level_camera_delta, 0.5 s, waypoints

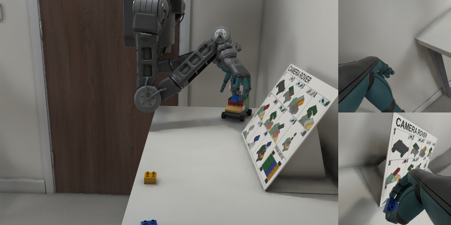R 258 310 1257, -1 100 1, 48 1 -88, 28, tips 15 23 125, 24 66 126, 7 67 126, -10 41 61. L 332 409 1756, 1 100 0, -98 1 18, 96, tips 15 12 123, 21 -106 124, 4 -106 125, -13 -107 122. Base. Camera 449, 0 29 96, 100 -1 0

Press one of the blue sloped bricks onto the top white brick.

R530458607501458499486t500506499i499496499m500498499r500500500 L500500501 B500500500
